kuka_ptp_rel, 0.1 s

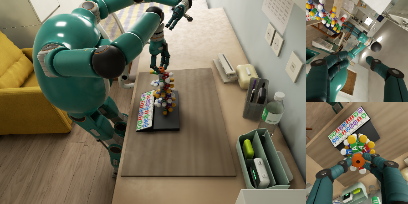R joints 104 58 -75 108 105 -90 17, 419 -119 1046, 0 0 -100, 56 83 0, 21, tips 0 -18 145, 12 20 147, -12 19 146. L joints 85 64 -79 71 7 86 -70, 478 132 1146, -35 -94 0, 47 -17 87, 40, tips 0 29 145, 12 -28 147, -12 -28 146. Torso joints 477. Base. Camera 498 -884 1588, -13 71 -69, 99 6 -13

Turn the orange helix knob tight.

R: PTP_REL {A1 0.92, A2 0.08, A3 -1.42, A4 0.09, A5 0.50, A6 1.01, A7 12.34}
R: GRIP(6.0)
L: PTP_REL {A1 -0.12, A2 -0.10, A3 -0.05, A4 -0.10, A5 0.01, A6 0.05, A7 -0.06}
L: GRIP(39.9)
